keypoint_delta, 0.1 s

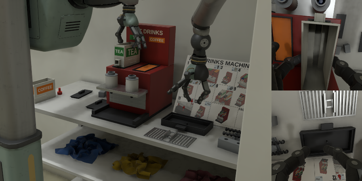R 242 428 1251, -4 100 1, -84 -4 54, 25, tips 0 -22 145, 23 103 129, 0 21 146, -23 103 129. L -34 262 1547, -3 100 -5, -86 0 52, 50, tips 0 35 145, 23 -78 145, 0 -33 146, -23 -81 144. Base. Camera 576, 0 30 95, 100 -2 0

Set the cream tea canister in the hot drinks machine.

R500500500495499503503500498t500500500i500500500m500500500r500500500 L496503495518501498492501514t500482496i500500500m500525493r500499499 B500500500
